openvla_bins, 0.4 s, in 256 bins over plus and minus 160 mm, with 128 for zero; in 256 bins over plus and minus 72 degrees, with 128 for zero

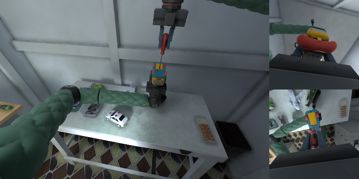R 122 -186 453, -2 76 65, 98 14 -12, 22. L 123 -83 564, 0 -77 -64, -99 -10 12, 57. Base. Head 9 39. Camera 690, 0 -77 -64

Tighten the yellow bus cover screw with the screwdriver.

130 128 128 126 193 184 0 128 128 128 128 128 128 110 128 128 128 128 128
